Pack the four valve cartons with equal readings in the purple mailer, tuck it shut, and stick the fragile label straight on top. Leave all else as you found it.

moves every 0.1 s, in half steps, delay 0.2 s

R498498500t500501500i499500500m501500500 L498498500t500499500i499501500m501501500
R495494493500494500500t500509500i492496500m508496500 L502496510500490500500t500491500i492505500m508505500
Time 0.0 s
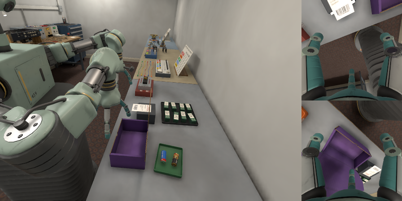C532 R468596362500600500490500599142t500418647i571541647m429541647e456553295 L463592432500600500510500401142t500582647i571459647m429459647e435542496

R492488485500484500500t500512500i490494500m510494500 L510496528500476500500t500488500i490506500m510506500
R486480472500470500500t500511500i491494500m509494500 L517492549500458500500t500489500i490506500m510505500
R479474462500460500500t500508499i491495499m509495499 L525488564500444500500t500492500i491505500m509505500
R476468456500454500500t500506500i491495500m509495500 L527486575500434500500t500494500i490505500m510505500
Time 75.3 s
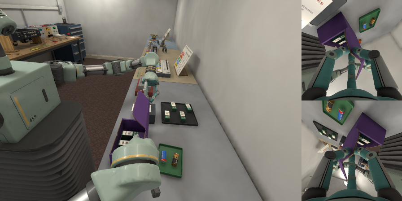C532 R503598330505569573400500507005t500488647i507505648m490506647e439575254 L507598408497568427600500497004t500512647i508495647m493495648e451585483

Rt500504498i495497497m504497497 Lt500486494i486508490m515509489
Rt500509496i488493493m510494493 Lt500485492i483510487m518511487
Rt500514493i482490488m516491488
R496498500500504500500t500514493i482490488m516490488 L496498500500496500500t500486492
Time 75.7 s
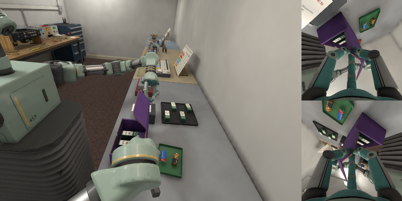C532 R503598330505569573400500507002t500488646i506504646m494504646e439575254 L507598408497568427600500497000t500510646i506496646m495496647e451585483

R488498502500516500500 L488500500500484500500
R480498502500530500500 L480500500500470500500
R472498506500538500500m516491489 L472500498500464500500
R470500508500540500500 L470500494500462500500
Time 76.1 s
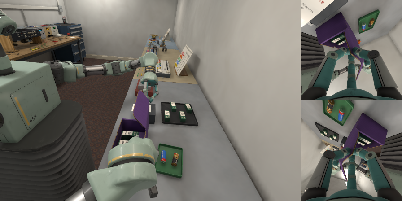C532 R502598330512569572401500516000t500489646i505503646m494503646e436576251 L506598408504568427600500505000t500510646i506496646m495496646e449587486

R470500512500538500500 L470500492500462500500
R472500514500538500500 L472500488500462500500e478522518
R472498518502538500500 L472500484500462500500
R474498522502540500500 L472500480500462500500
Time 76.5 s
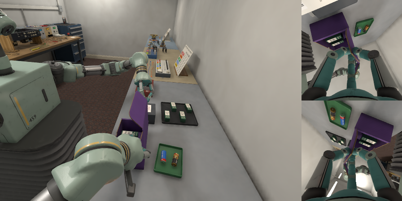C532 R497599331529569566408501540000t500489646i506502646m495504646e430577246 L502599408522568430595500530000t500510646i506497646m495496646e443590491

R474498526500538502500 L472498478500462500500i483509489
R478498528500538502500 L474500476500462500500
R480500530500538500500 L476500474498462500500
R482500530500538500500e524484518 L478500472498462500500
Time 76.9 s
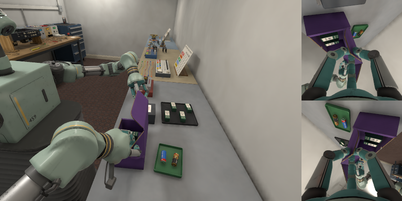C532 R493599334545569557421500562000t500489646i505503646m495503646e428576244 L497599405539568438585500553000t500510646i506496646m495497646e441592493

R484498532500538500500e534478528 L482500470500464500500
R488498532500538500500 L484500470500464500500
R490498532500538500500 L486500468500464500500t500486493
R492500532500538500500 L488500468500462502500
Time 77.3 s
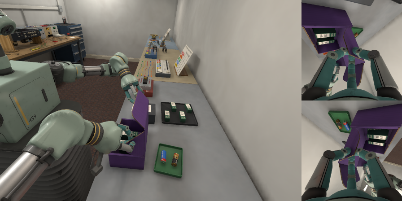C532 R490599340559568543442500581000t500489646i505504646m494502646e433572248 L494599400554568451567500574000t500510646i505495646m494497646e444590490

R494500534500540500500 L490500468500462502500
R496500534500540500500 L494500466502462500500
R500498534498540500500 L496500466502462500500
R500498532498534500500 L498498468502466500500
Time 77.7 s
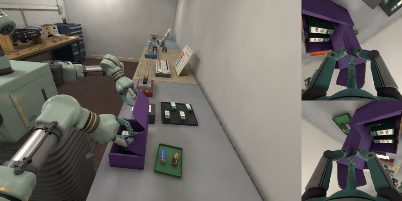C532 R490599344568568528461500592000t500489646i504505646m494502646e442568258 L493599396564568463550500587000t500510646i505494646m494497646e452586482

R500498522500522500500 L498498478500480500500
R500498512500508500500
hold
hold
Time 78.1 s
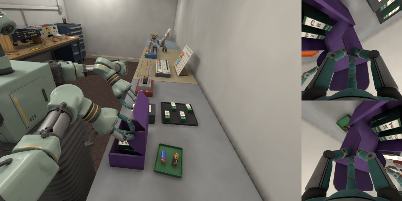C532 R490599347572568517477500597001t500488646i503506646m493501646e449563268 L493599393569568474535500594000t500510646i504493646m494498646e458581474

R492498494498484500500t500512494i487489490m515494490 L496498500502510500500t500487493i487511490m517508489e492496514
R486496486498472502500t500506497i494495496m507497496 L494498504502518500500t500494497i494505496m508504495e482496530
R486496478500460502500t500499500i501500500m500501500e450532430 L494498508500524500500t500501500i501500500m499500500
R492496476500458502500t500498500i502501500m499501500 L494496510500528502500t500502500i502499500m499499500
